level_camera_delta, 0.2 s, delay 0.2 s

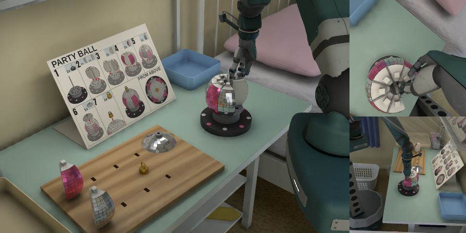R 186 657 1243, -47 80 -38, 62 60 50, 0, tips 19 41 123, 17 69 108, 6 44 74. Base. Camera 833, -1 55 84, 100 1 0

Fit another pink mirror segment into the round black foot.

R500500500500500500499t505502499i500501500m500500500 B500500500
